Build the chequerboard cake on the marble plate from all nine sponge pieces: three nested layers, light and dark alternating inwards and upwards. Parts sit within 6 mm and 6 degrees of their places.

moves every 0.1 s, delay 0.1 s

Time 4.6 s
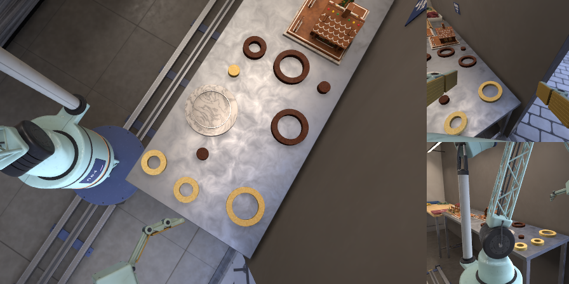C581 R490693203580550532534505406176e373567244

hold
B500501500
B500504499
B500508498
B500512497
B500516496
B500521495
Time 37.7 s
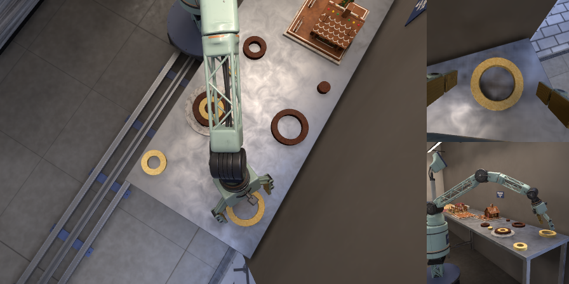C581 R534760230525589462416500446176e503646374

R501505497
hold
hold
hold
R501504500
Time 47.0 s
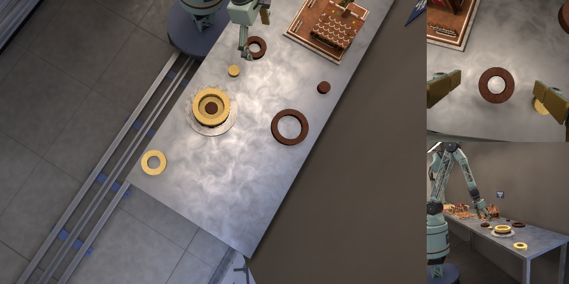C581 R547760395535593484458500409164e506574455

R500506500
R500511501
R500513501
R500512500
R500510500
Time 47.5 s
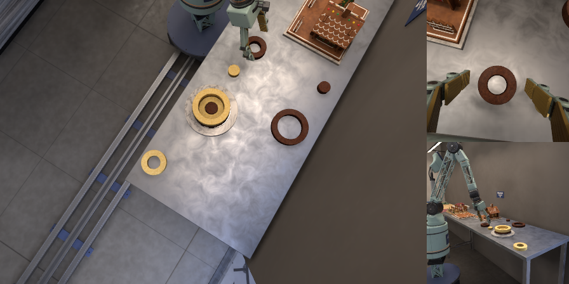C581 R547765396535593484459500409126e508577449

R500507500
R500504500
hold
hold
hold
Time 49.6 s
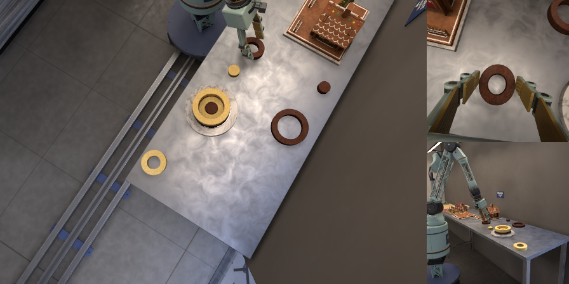C581 R541755386534592482453500412088e501573456

R471481455500514501500
R470484455499515501500
R471487453498515501500
R470489453498516501500
R470491453498516501500
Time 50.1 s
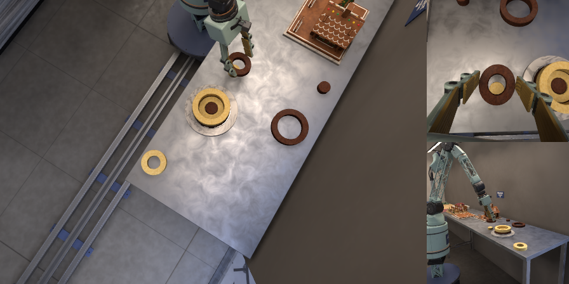C581 R525746362529593476433502426088e494574453

R470493453498515501500
R470495452498514501500
R471497454498512501500
R473500457498510501500
R478503464498507501500
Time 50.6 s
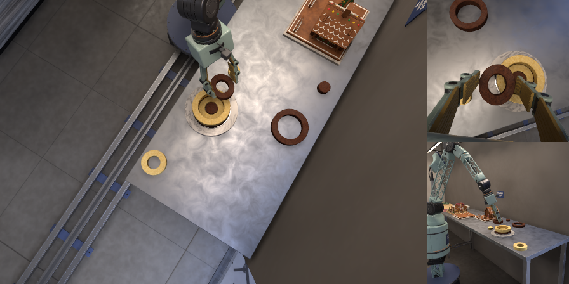C581 R508743337522593470417502444088e489579442

R483506472
R489508482
R495508490
R498506496
hold
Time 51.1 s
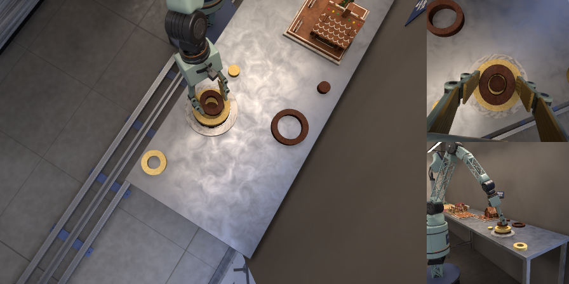C581 R501746326520593468415501448088e487583435

hold
hold
R501504500
R501508500
R500510500
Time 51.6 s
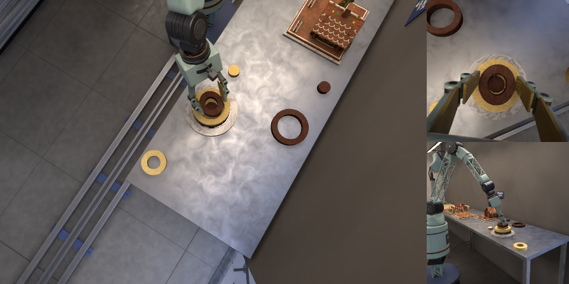C581 R501747326520593468414500448088e487584434

R500509500
R500509500
R500509500
R500507500
R500505500
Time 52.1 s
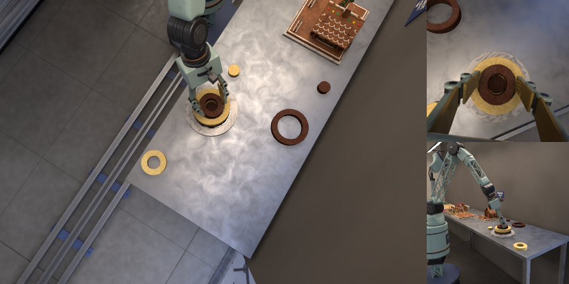C581 R501753326520593468414500448088e487585431

hold
R500501500
hold
hold
R500499500500500500526
hold
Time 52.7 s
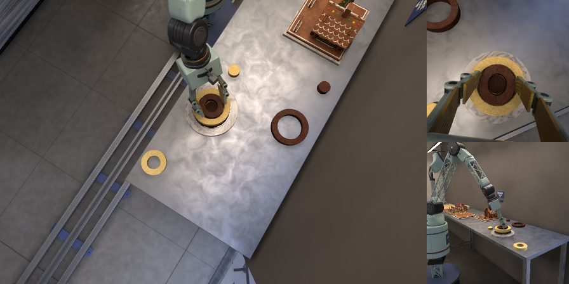C581 R501754326520593468414500448088e487586430

R500498500
R500498500
R500496501
R502493503
R506488510500499500500
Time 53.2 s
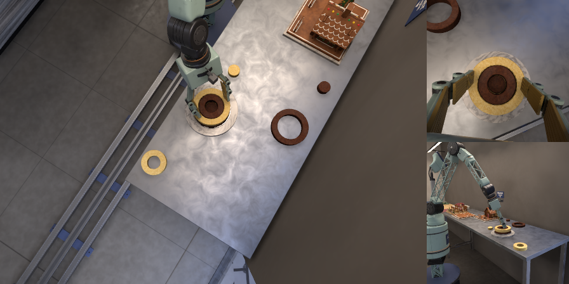C581 R501752326520593468414500448114e487585432

R510485519500498500500
R516488530500495500500
R521495538501492500500
R523503543501489500500
R523507544501488499500
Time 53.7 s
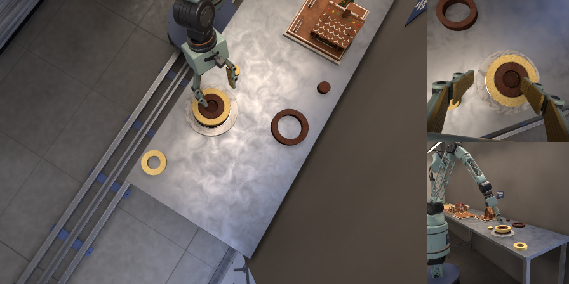C581 R509747341522592469419499441114e491578444

R523511543501488499500
R522514541501489499500
R520515538501490499500
R518515532502492499500
R514515525
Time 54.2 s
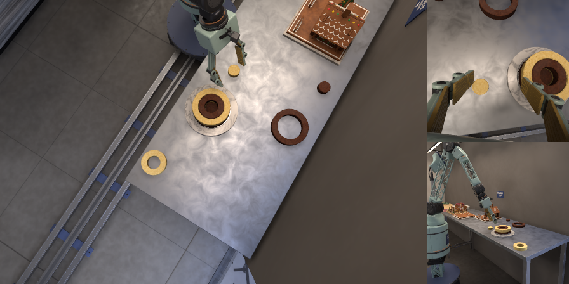C581 R521753362527592472432498427114e494576449

R510515518502498499500
R506512511
R503509505
hold
hold
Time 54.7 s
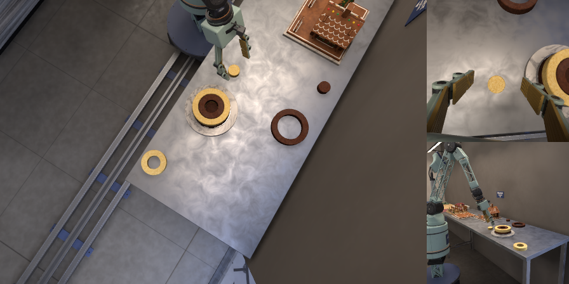C581 R525759369529592475434500425114e496577446

hold
hold
R500504500500500500462
R500507500
R500511500
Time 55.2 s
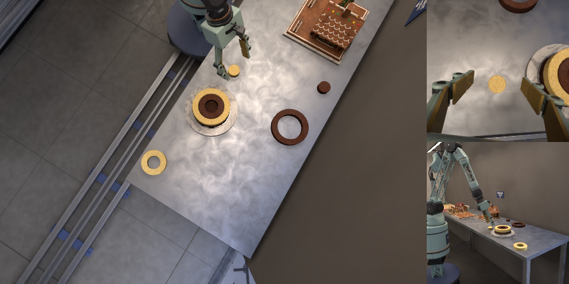C581 R525760369529592475434500425114e496578445

R499513501
R500513500
R500510500
R500506500
R500504500
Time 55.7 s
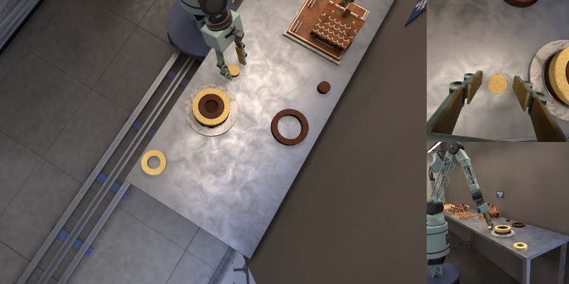C581 R524766369529592475434500425076e496581439

hold
hold
hold
R500500500500500500469
hold
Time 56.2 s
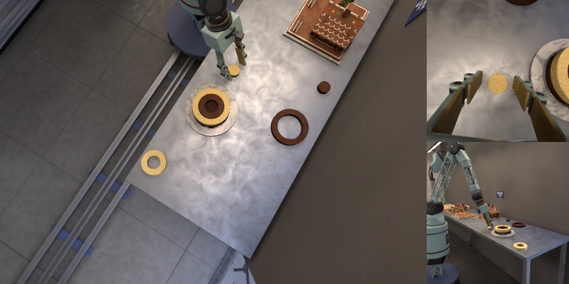C581 R525767369529592475434500425075e496581438

hold
hold
hold
hold
hold
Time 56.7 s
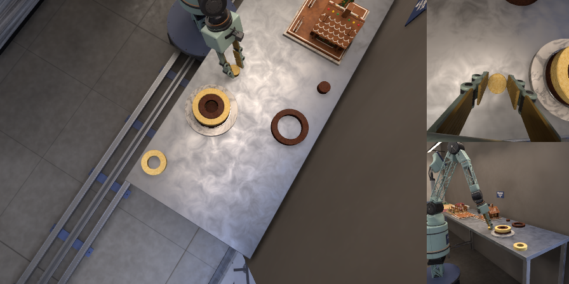C581 R525767369529592475434500425046e496581438

hold
R500495499500500500497
R499488498
R495478493500501500500
R492470485500503500500
R487466476500506500500
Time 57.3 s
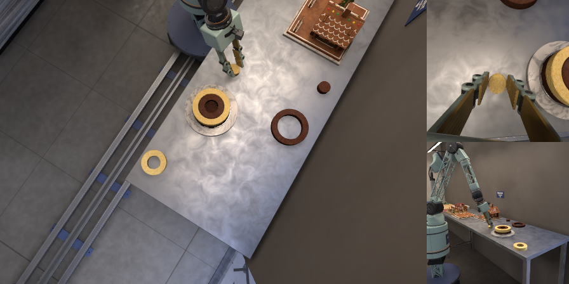C581 R523760367529592474433500425044e495577446

R482468467500508500500
R479473461500510500500
R478477458499511500500
R477482456499511500500
R476486456499511500500
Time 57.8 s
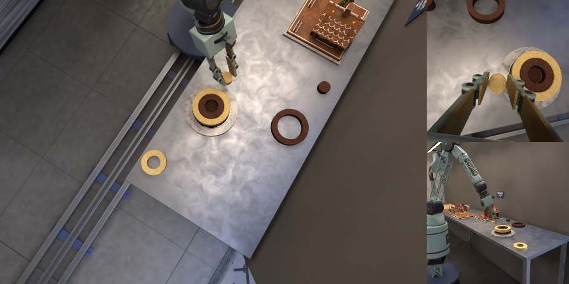C581 R513745348525592471422501437044e490576448

R478493458499509501500
R480497462498507501500
R484504469498505500500
R489509478498503500500
R495510488
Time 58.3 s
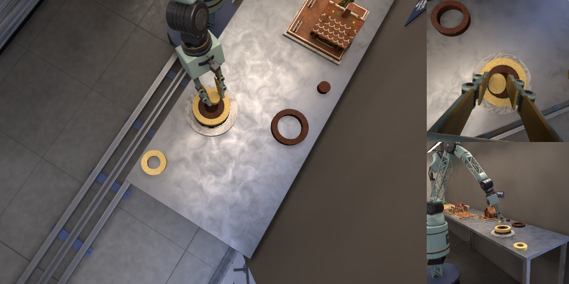C581 R502743329521593469415502448044e487582437

R498508495
R500504499
R500502500
hold
hold
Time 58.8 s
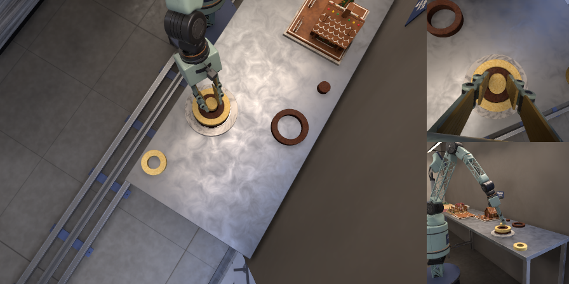C581 R501746326520592467414501448044e487583435

R500504501
R500508501
R500510500
R500510500
R500510500
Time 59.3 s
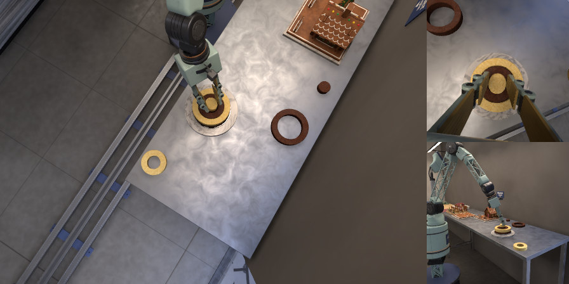C581 R501749327520592467414500448044e487584433

R500509500
R500507500
R500505500
hold
hold
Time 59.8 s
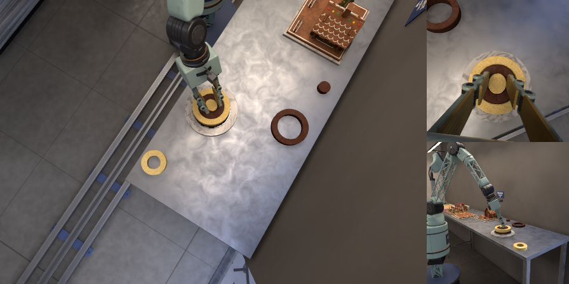C581 R501753326520592467414500448044e487585431

hold
R500499500500500500540
R500499500500500500540
R500499500500500500540
R501498500500500500540
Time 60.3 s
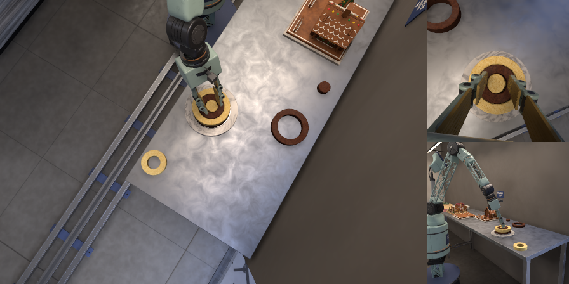C581 R501753326520592467414500448065e487585431

R502494500500500500540
R504490499500500500540
R514485497500500500540
R527481494500499500540
R542484491499497500540
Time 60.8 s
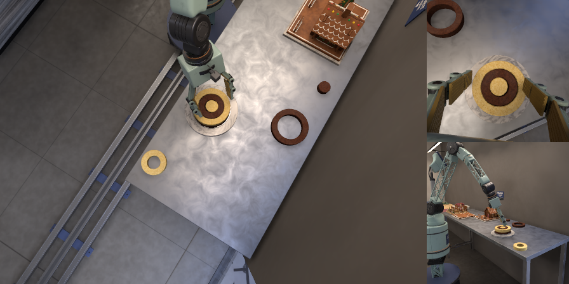C581 R507746325521592467415500448137e490583434

R549492489499495500539
R554499488499494499500
R554502488499493498500
R554505488499493498500
R554508488498492498500
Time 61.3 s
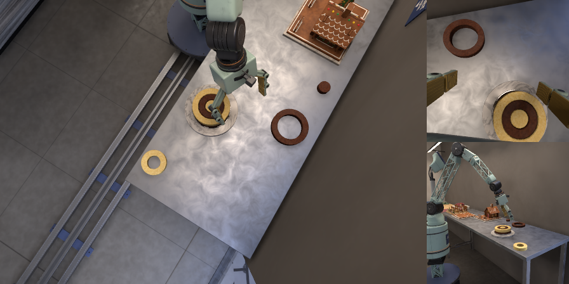C581 R535745319523592469421500439176e503586430

R554510488498492498500
R553510489498492497500
R553513489498493497500
R552515488498494497500
R549517489499494498500
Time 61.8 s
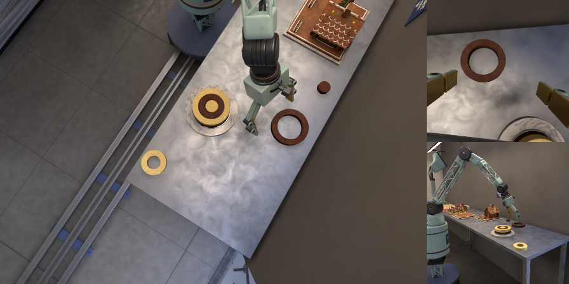C581 R563752313529591470429499429176e516595421

R543517490499495498500
R534515493
R525515495
R515512497
R507510498
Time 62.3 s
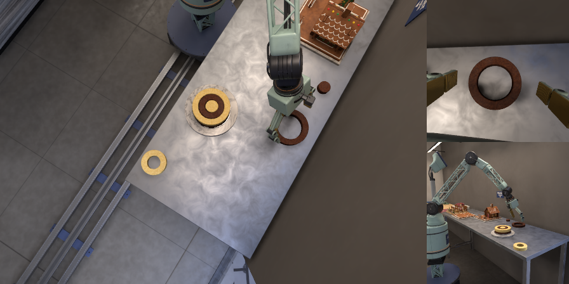C581 R580760309530591471432499426176e526602414

R502504499
hold
hold
hold
R500504500
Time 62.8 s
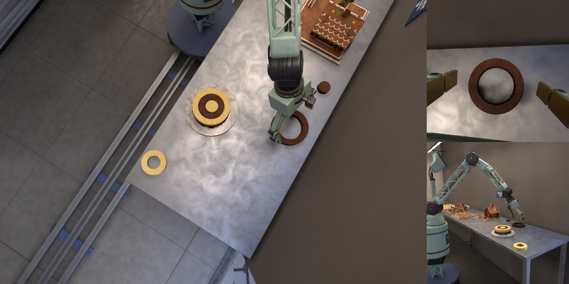C581 R581761309531590471432500426176e526603414

R500509500
R501514499
R501517499
R500516500
R500513500
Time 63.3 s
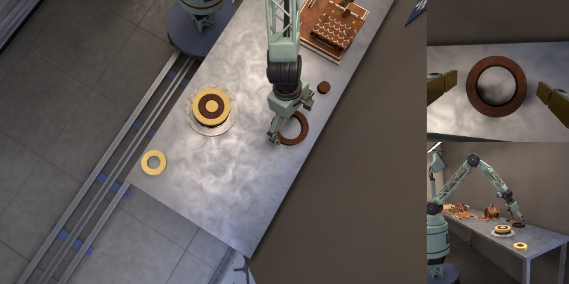C581 R581769309531590471432500426176e527607410

R500508500
R500506500
hold
hold
hold
R500500500500500500460
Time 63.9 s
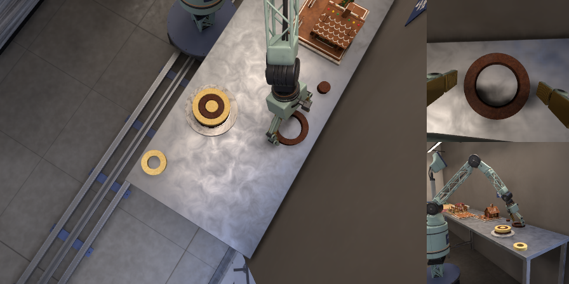C581 R581771309531590471432500426176e528608409

R500500500500500500460
R500500500500500500460
R500500500500500500461
hold
hold
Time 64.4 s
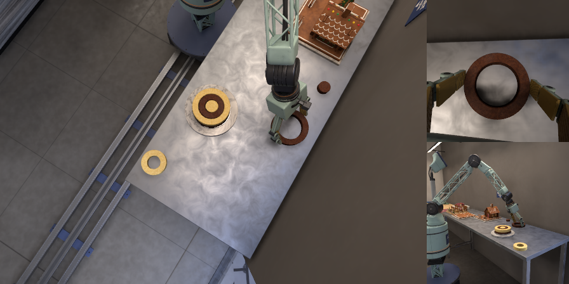C581 R581771309531590471432500426145e528608409

hold
hold
hold
hold
hold
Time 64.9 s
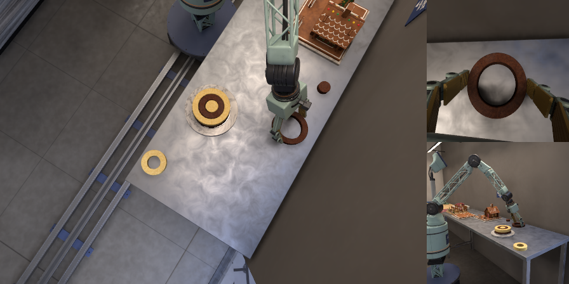C581 R581771309531590471432500426133e528608409

R499495500500500500495
R496488501
R487478503
R476471505500501500500
R463470508500503500500
R455474510500505500500
